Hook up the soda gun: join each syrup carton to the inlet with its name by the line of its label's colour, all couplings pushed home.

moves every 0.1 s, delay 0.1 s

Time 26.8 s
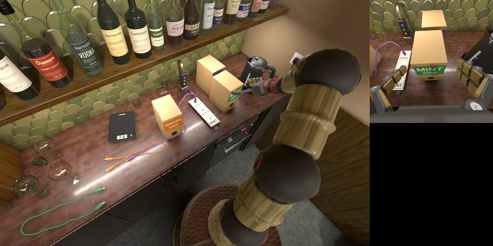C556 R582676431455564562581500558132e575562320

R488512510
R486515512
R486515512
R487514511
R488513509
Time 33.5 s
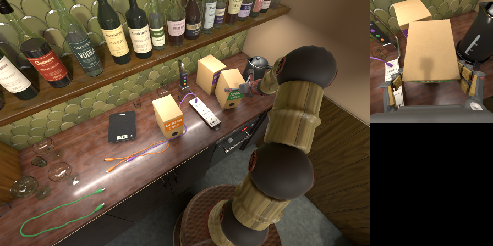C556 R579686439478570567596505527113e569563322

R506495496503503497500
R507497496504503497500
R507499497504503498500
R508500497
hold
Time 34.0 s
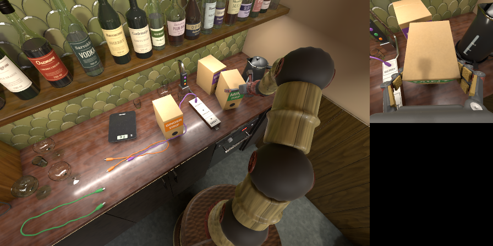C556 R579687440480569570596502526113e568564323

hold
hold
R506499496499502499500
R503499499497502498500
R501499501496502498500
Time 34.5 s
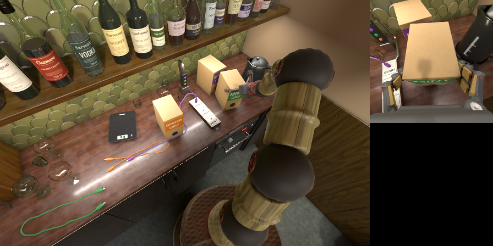C556 R579687441480568570596501527113e568564324

R500499501497502499519
R501498499
R501498500499501500500
hold
R501497499
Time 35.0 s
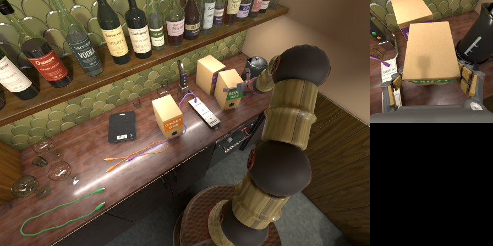C556 R577687443481572567596501527113e566564327

R502494496
R502490492
R503482485
R504476479
R506471475
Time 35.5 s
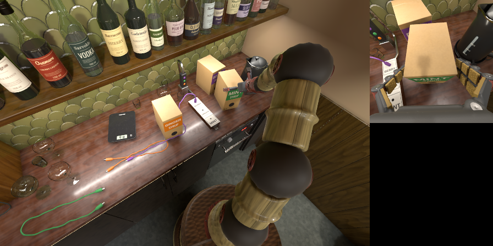C556 R578684440481572567597501526132e565561324

R506471475
R505475482500498499500
R502479491500496498500
R498480507500494498500
R492480520500493498500
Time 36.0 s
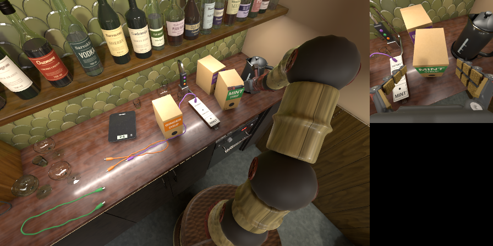C556 R581672432481572567596499528132e564552315

R485483534501491499500
R478488542501490499500
R473493547501490500500
R471495549501490500500
R471497546501491500500
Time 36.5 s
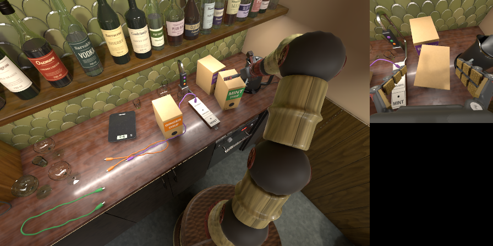C556 R573666449473573563591497542132e564555324

R473497543501491500500
R475500538501492501500
R477504533501493501500
R479511527501495502500
R482515521501496502500
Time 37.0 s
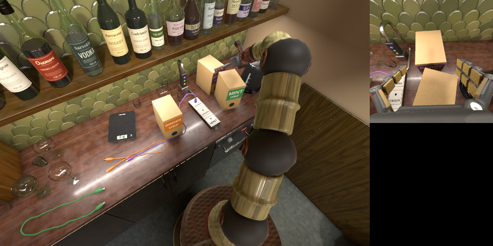C556 R561667470464573558583498555132e562568339

R487515513500497502500
R491510506
hold
R499499499501500501500
R500497498
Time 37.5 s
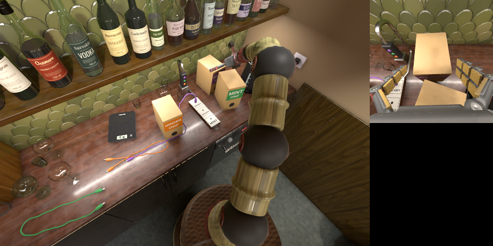C556 R555673476459573556581500559132e561577346

hold
hold
R497501501
R496504503
R493510507
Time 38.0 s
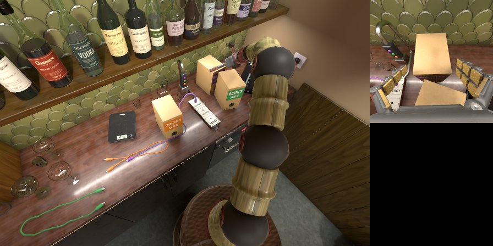C556 R555673477459572556581500559132e562577347

R491515511
R489517513
R489517513
R489515512
R490513510
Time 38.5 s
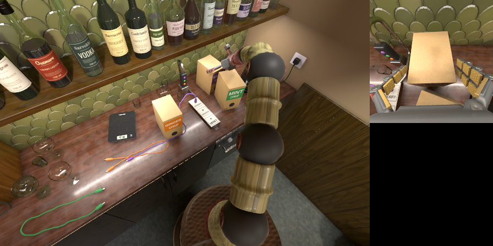C556 R551681483459572555580501559132e560586352

R493509507
R495506505
hold
hold
hold
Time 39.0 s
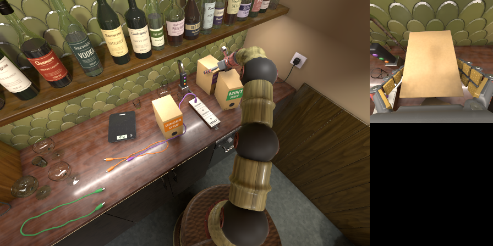C556 R548687487459572556581500559132e559592355

R499498498501500499477
hold
hold
hold
hold
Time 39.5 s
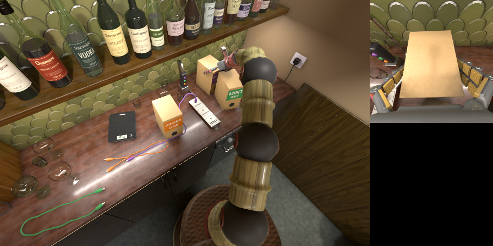C556 R548687488459572556581499559132e559591355

hold
hold
hold
hold
R500498498500500500494
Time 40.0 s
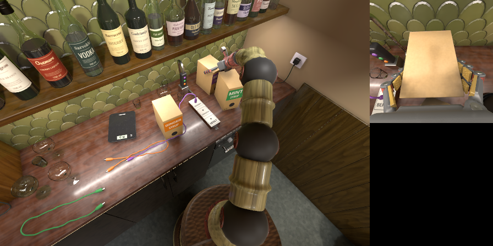C556 R548687488459572556580499559113e559591355

hold
hold
hold
hold
hold
hold
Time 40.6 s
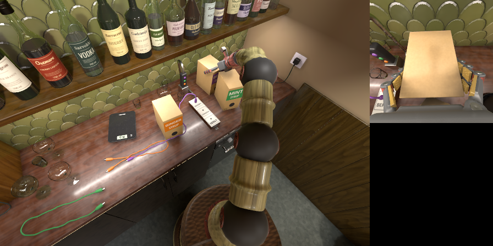C556 R548687488459572556581500559113e559591355

R499495500499500500500
R499493501498501500500
R499490503497501500500
R498488504496502500500
R496487504496503501500
R494487503498504502500
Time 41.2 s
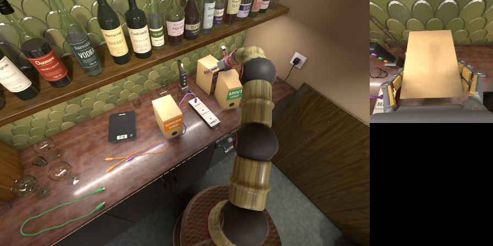C556 R548686488461574555581500559113e558592356

R494488502499504502500
R494488501499503502500
R495487501499503502500
R494487501499503502500
R494487501498504502500
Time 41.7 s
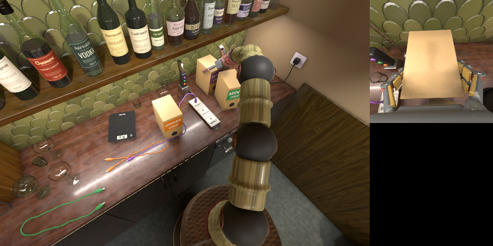C556 R546686488465575556585500553113e556589355

R494487501498504502500
R494487500499504502500
R494487499499504503500
R494486499499504503500
R494486499498504503500
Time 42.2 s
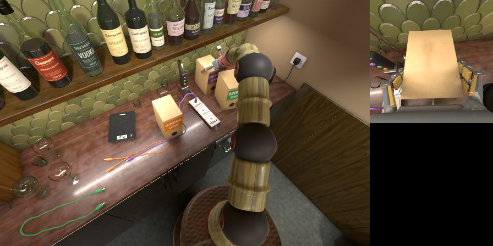C556 R544686487470575559589499546113e553586353

R493486499499505503500
R492486498499506503500
R492486498500506504500
R491486498500506504500
R490486498501506504500
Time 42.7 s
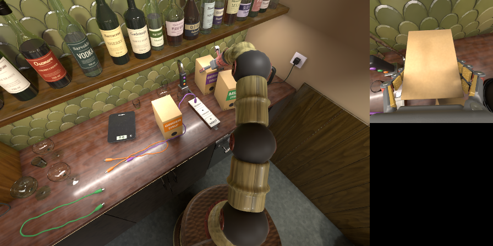C556 R542686486475576560592500539113e549583351

R489487498501506504500
R488487498502506503500
R488488498502506504500
R488490499503504503500
R488493498504503503500
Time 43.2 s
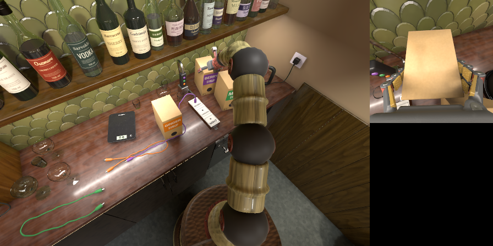C556 R539686485482576563596499528113e545580350

R489496498504502503500
R490499497504502504500
R491500497502501504500
hold
hold
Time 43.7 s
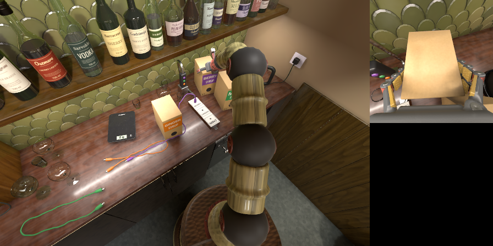C556 R538686485484573567596496526113e544580350

R490498497499502504500
R488496498499502505500
R486493499498503505500
R486491500497502506500
hold
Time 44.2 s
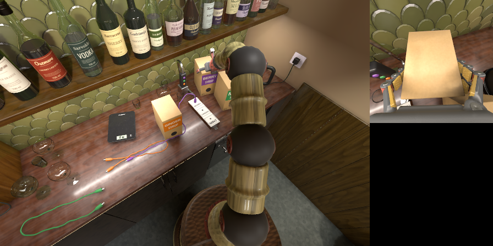C556 R537686484487573567597496523113e542578350

hold
R492494503501497506500
R494496502502496505500
R496498501
R496499501503495503500
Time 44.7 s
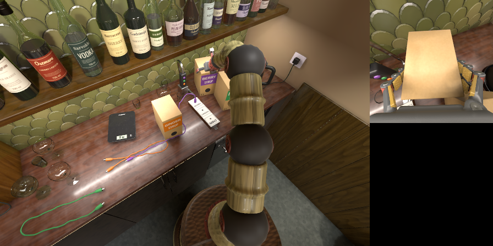C556 R537686484488574566598498521113e542578350

hold
R493499500
hold
hold
R495499501501496501519
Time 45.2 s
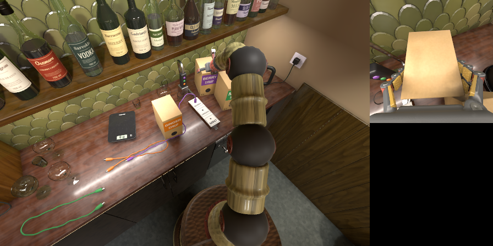C556 R538686484486572568598499521113e543579350

R497499502501497501500
R498499502
R498498501
R497494501503498501500
R500487498505499501500
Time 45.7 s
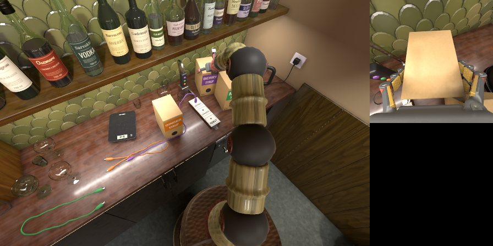C556 R539687485486572568598499521118e545580350

R502479493509499502500
R504472489511499503500
R504470484512500503500
R503471481511500503460
R503477478508500502460e501501474
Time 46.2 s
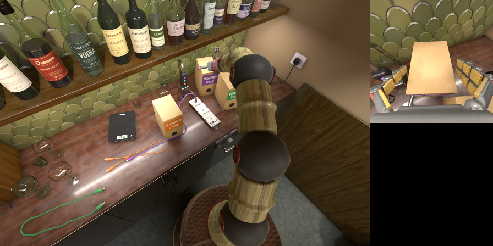C556 R540676482483561577597500522132e546579339

R504480478504499500460e502492482
R503486480503495498500
R501489482504490495500
R499489477506485491460
R498487470508480488460
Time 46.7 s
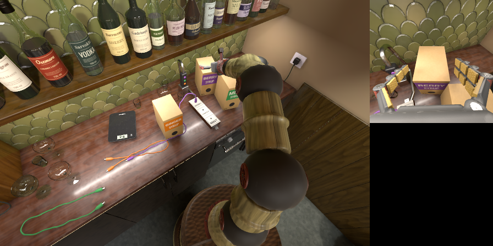C556 R542667473478553582596495528122e548577327

R495488461509477487460
R492490456510475486460
R487493453510474486460
R483496451510473485460
R478497450510473485460
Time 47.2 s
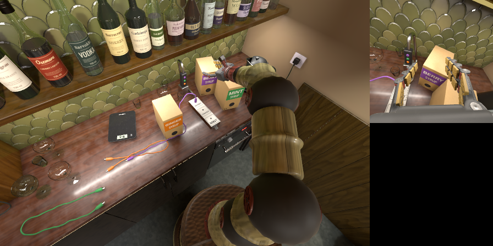C556 R539662455459547578574468559076e551575313

R474498449510473486466
R469497449511473486500
R465497450511474486500
R461495452511474486500
R459495454511474487500
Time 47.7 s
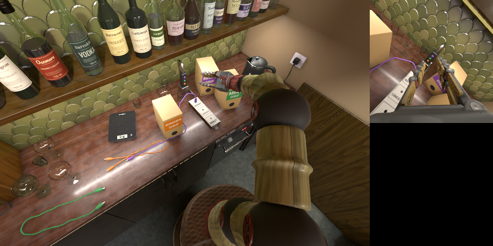C556 R526661431439547564532441574033e550572301

R457494456511475488500
R455494458510475489500
R453492461511476489500
R452492462511476490500
R451492464511477491500
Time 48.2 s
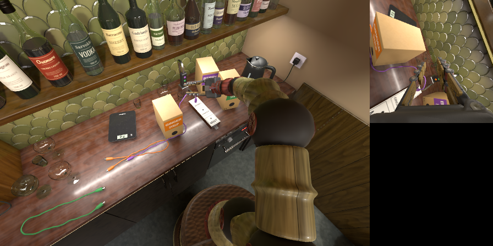C556 R505659411427551546488425564033e545569291

R451493465511477491500
R450494467511477491500e489493496
R450496467512476491500e488495498
R449499468512476491500e488497500
R450503467512477492500
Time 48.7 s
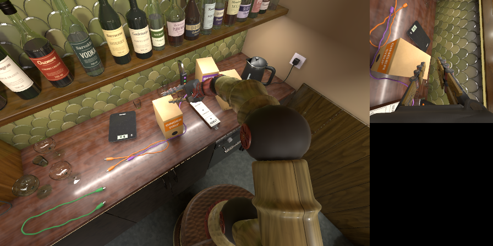C556 R480657395422556527455419537033e540566286

R450504468512477492500
R451507468512477492500
R451511469512476492500
R452514469512476493500
R453516470512477493500
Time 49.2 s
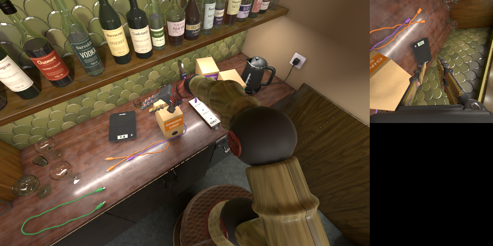C556 R455660380424564508435424497033e533566286

R455518470513477493500
R456520470513476493500
R457523470513476492500
R457524472513476492500
R457526472513476492500
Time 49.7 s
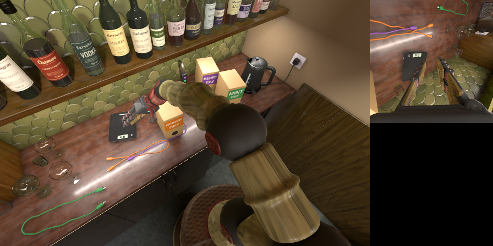C556 R432671365433574494436438455033e523570290

R459528473513475492500
R460530473514475492500
R462530475514474492500
R465530475514474492500
R469530477514474492500
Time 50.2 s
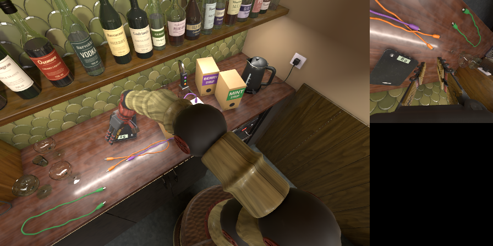C556 R411686353450586486456462418033e507576295

R473530480515474492500
R477529484515474492500
R483529487514475492500
R489524491512479493500
R495519495510483494500
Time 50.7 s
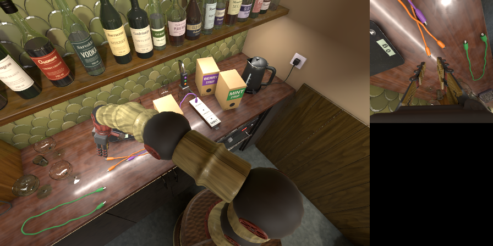C556 R397702344471595491495489401033e491584296

R499511498507488496500
R502507498505493498500
R501501499502497499500
R501499499501499500500
hold
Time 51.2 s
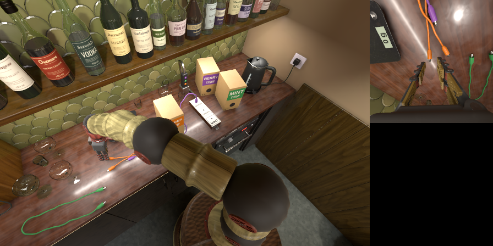C556 R396708343479598497514500401033e486588295

hold
hold
hold
R502497499
R504497499
hold
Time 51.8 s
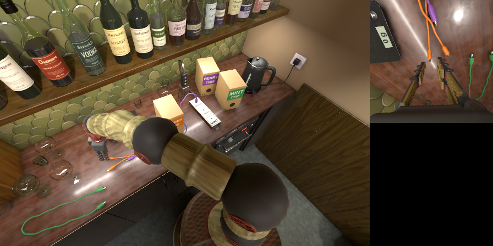C556 R396708343479598497514500401033e486588295

hold
R502499500
hold
hold
R503501499500500501500
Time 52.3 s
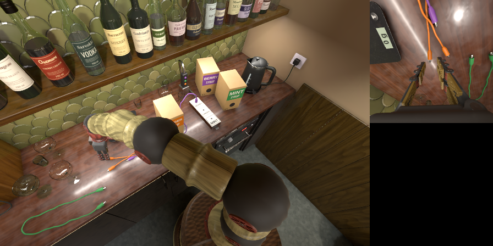C556 R396709343479598497514500401033e486588296

R504505500500500502500
R507512502500500503500
R508518504500500504500
R508522504500500504500
R507522503
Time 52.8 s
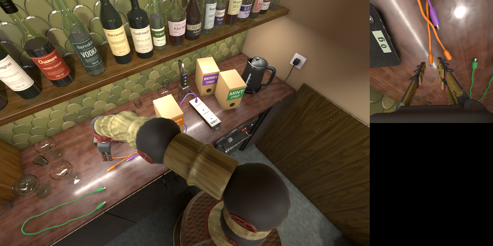C556 R398715345475597496514500401033e487589297

R504518501
R502513499500500501500
R501509498
R502506499
hold
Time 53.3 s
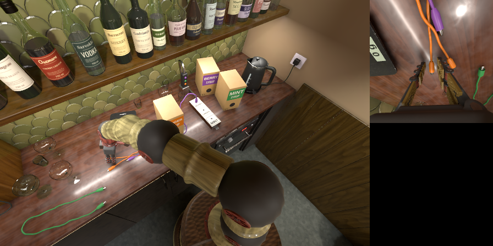C556 R399723345473596496514500401033e486594298

hold
hold
R501501499500500500467
hold
hold
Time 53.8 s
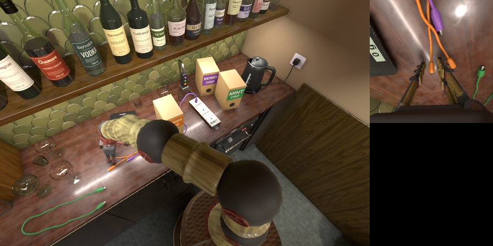C556 R399723345473596495514499401033e485595299

hold
hold
hold
Re503509497
hold
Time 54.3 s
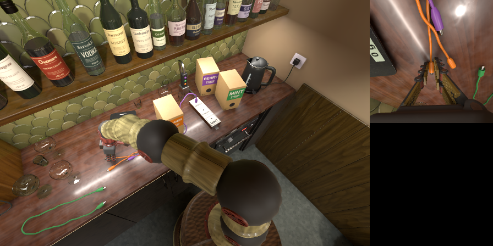C556 R399723345473596495514499401015e486595299

hold
hold
Re500506499
hold
hold
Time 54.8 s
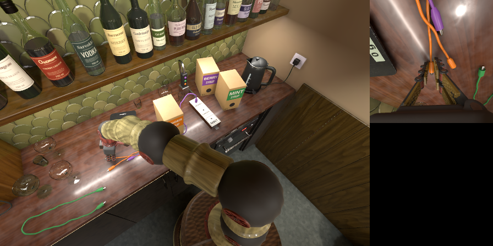C556 R399723345473596496514499401014e486596299

R502495500
R502489500501500500500
R502478499503499499500
R504467497505498498500
R509456494509496496500e510477482
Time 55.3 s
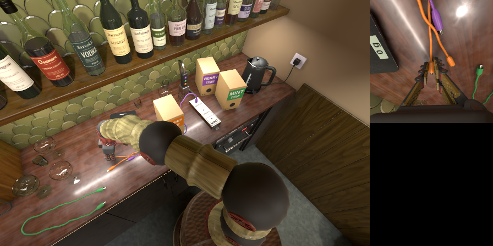C556 R399719345474596498515502401014e488594297

R517451489512494494500
R525449485514493492500
R530450483513494492500
R534453482513494492500
R537455483512494492500
